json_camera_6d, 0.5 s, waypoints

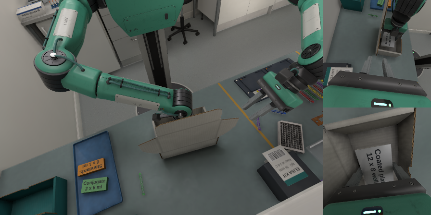R 91 103 700, 14 56 82, -23 -78 58, 88. L 280 13 532, -50 61 62, -24 -78 57, 32. Base. Camera 689, -14 -56 -81
{"right": {"position": [0.091, 0.103, 0.700], "rotation": [-0.964, 0.266, -0.017, -0.226, -0.784, 0.578], "gripper": 0.088}, "left": {"position": [0.280, 0.013, 0.532], "rotation": [-0.831, -0.142, -0.539, -0.240, -0.782, 0.575], "gripper": 0.032}, "base": [0.000, 0.000, 0.000]}

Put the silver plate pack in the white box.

{"right": {"position": [0.095, 0.118, 0.722], "rotation": [-0.964, 0.267, -0.016, -0.227, -0.783, 0.580], "gripper": 0.085}, "left": {"position": [0.280, 0.013, 0.532], "rotation": [-0.831, -0.141, -0.538, -0.239, -0.782, 0.575], "gripper": 0.032}, "base": [0.000, 0.000, 0.000]}
